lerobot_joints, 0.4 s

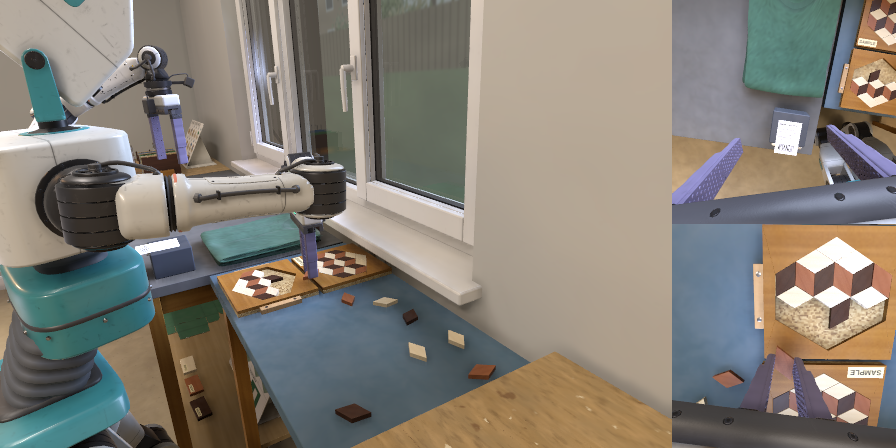R joints 85 21 -91 82 -95 86 -95, 512 -85 54, 1 0 -100, 42 91 0, 28. L joints 126 63 -96 100 -68 113 -140, 400 347 316, 0 0 -100, 0 -100 0, 128. Torso joints 335. Base. Camera -97 -848 505, 64 69 -33, 72 -69 -6
{"right_j1.pos": 84.9, "right_j2.pos": 21.3, "right_j3.pos": -91.0, "right_j4.pos": 81.6, "right_j5.pos": -94.7, "right_j6.pos": 86.4, "right_j7.pos": -94.6, "right_grip.pos": 22, "left_j1.pos": 126.2, "left_j2.pos": 63.1, "left_j3.pos": -96.0, "left_j4.pos": 99.6, "left_j5.pos": -68.5, "left_j6.pos": 113.0, "left_j7.pos": -140.0, "left_grip.pos": 100, "t1.pos": 335.3, "forward.pos": 0.0, "left.pos": 0.0, "turn_left.pos": 0.0}

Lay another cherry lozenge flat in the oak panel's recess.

{"right_j1.pos": 84.0, "right_j2.pos": 14.5, "right_j3.pos": -91.5, "right_j4.pos": 85.4, "right_j5.pos": -95.6, "right_j6.pos": 86.2, "right_j7.pos": -90.1, "right_grip.pos": 0, "left_j1.pos": 126.3, "left_j2.pos": 63.1, "left_j3.pos": -96.0, "left_j4.pos": 99.7, "left_j5.pos": -68.4, "left_j6.pos": 112.9, "left_j7.pos": -139.9, "left_grip.pos": 100, "t1.pos": 335.3, "forward.pos": 0.0, "left.pos": 0.0, "turn_left.pos": 0.0}
